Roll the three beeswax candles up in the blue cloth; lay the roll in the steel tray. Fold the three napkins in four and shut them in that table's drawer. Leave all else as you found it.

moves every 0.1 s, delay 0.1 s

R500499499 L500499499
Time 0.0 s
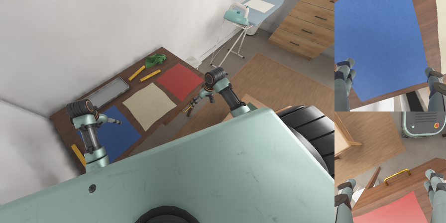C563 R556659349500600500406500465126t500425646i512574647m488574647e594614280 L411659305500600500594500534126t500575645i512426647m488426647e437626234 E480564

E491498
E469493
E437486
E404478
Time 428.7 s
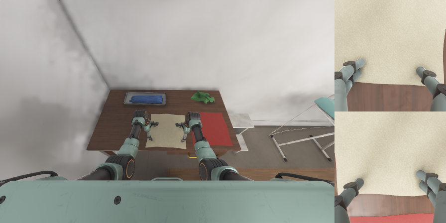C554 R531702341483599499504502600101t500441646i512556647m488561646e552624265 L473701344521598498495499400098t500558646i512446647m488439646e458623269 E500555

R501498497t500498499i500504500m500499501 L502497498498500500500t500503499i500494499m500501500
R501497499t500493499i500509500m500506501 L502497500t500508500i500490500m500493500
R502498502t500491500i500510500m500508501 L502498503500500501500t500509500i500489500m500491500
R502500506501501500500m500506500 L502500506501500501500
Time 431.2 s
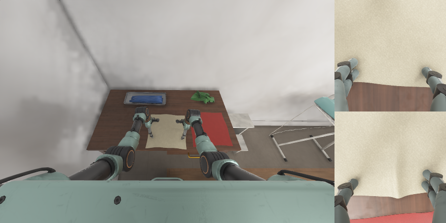C554 R532702350483598503506498600121t500430645i512568647m488567647e553622273 L474702353521598501496502400120t500569645i512432647m488432647e458619277 E500555

Rt500517504i500488503m500488503 Lt500484503i500512503m500512503
Rt500521504i500486503m500486503 Lt500480504i500514503m500516503
Lt500482503i500511502
Rt500516501i500493500m500490501 L502505500501500500500t500485502m500512502
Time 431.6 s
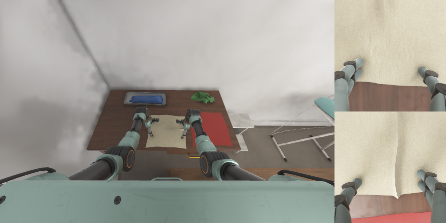C554 R532702350483598503506498600099t500440648i512555650m488558649e553622274 L474702353521598501496502400098t500558648i512446650m488441648e458619279 E500555

R502506500t500514501i500495500m500492501 Lt500487501i500505500m500510501
R502505500t500514500i500496499m500491500 L501505500t500487500i500504499m500509500
Rt500513500i500495499m500490500 Lt500487499i500505499m500510500
Rt500513499i500494499m500490500 L501504499t500487499i500505499m500511500
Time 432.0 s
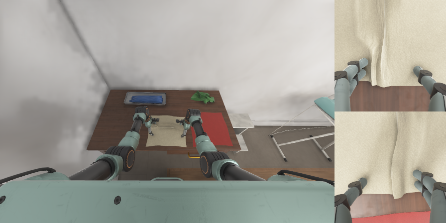C554 R532701350483598503506498600085t500449648i512549649m488553648e553622273 L474701353521598501496502400085t500550648i512451649m488446648e458619277 E500555

R502504499t500513498i500493498m500489499 Lt500488498i500506498m500512499
Rt500511498i500494498m500490499 Lt500490498i500506498m500511499
R501504498501500500500t500509498i500494498m500490498 Lt500492498i500507498m500511499
Rt500505499i500496499m500492499 L501503497500500500500m500509499
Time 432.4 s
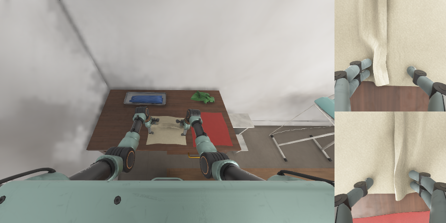C554 R532702349483598504506497600063t500461645i512541647m488542647e553622271 L474702353521598502496503400063t500537645i512460647m488455647e458619276 E500555

R501503498t500503500 Lt500495499i500506499m500511499
Rt500497500i500502500m500501500 Lt500502500i500501500m500504500
Rt500493500i500505500m500504500 Lt500508501i500495500m500499500
Rt500491500i500506500m500506500 Lt500512501i500491500m500494500
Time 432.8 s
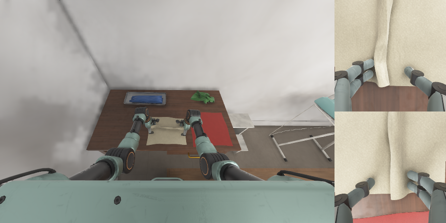C554 R532702349483598504506497600063t500461645i512541647m488541646e553622271 L474702353521598503496504400060t500537645i512461647m488460646e458620276 E500555

Rt500494500i500502500m500503500 L501502498500500500500t500508500i500496500m500497500
R501503498501500500500t500496501 Lt500506500i500499500m500497500
Rt500502500m500499500 L501503498t500499500i500502500m500502500
R501504498t500509500i500494500m500493500 Lt500491500i500506500m500507500
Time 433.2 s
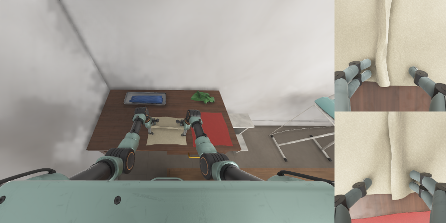C554 R532702349483598505506496600070t500457645i512544647m488544646e553622271 L474702352521598503496504400070t500544645i512457647m488456646e458620275 E500555

Rt500515498i500489499m500488499 Lt500484498i500511499m500512499
Rt500518498i500487499m500486499 Lt500481497i500513499m500514499
Rt500514498i500490499 Lt500488498i500509499
Rt500507500i500494500m500493500 Lt500507502i500498501m500500501
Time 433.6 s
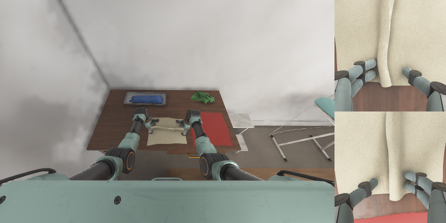C554 R532702350483598505506496600040t500474643i512531646m488531645e553622271 L474702353521598503496504400040t500526643i512469646m488467645e458620275 E500555

Rt500502501i500496500 L502503498t500515503i500491501m500492502
R501500499500500500500i500497500m500495500 L501500499500500500500t500514502m500489502
Rt500501501i500497500 Lt500512501i500494500m500489501
Rt500502500i500497500m500496500 Lt500508500m500492500
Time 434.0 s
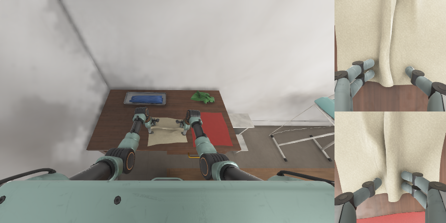C554 R532702350483598505506496600035t500475644i512527646m488527645e553622271 L474702353521598503496504400063t500540645i512461647m488459647e458620275 E500555

Ri500497500m500497500 Lt500506500
R501501499t500503500m500497500 Lm500501500
Rt500502500i500498500 Lt500499500i500502500m500501500
Rm500498500 Lt500491500i500506500m500506500
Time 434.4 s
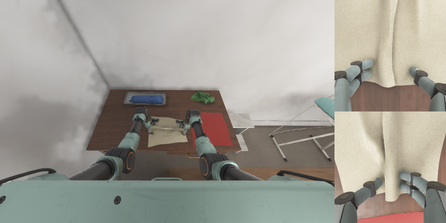C555 R532702350483598505506496600028t500478644i512524646m488524645e553622270 L474702353521598503496504400068t500543645i512460647m488456647e458620275 E500555

Rt500502500i500498500m500498500 Lt500486498i500510499m500509499
Lt500484498i500510499m500511499
Rt500501500 Lt500488498i500509499m500510499
R501502499501500500500t500499501i500500501m500500501 Lt500496500i500503500m500505500
